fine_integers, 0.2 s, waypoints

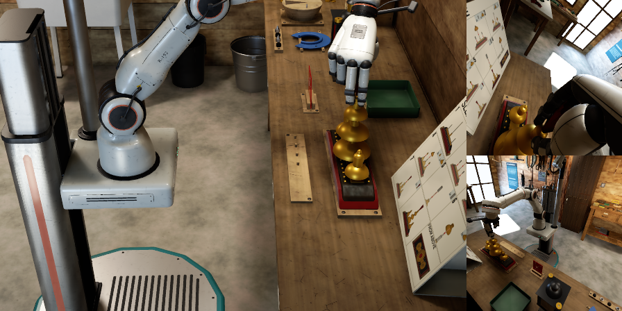R 666 -24 237, 0 0 -100, -38 -92 0, 17, tips 22 46 176, 33 84 178, 9 85 178, -14 61 79, -31 60 72. Base. Camera 326 -1452 1040, 1 82 -57, 100 -2 -1
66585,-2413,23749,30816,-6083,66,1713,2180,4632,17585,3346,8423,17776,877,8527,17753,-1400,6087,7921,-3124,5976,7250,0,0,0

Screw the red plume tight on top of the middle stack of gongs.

66554,-2361,23765,30836,-5947,53,359,2180,4732,17585,3345,8323,17776,877,8427,17753,-1433,6053,7923,-3070,5973,7262,6,8,1
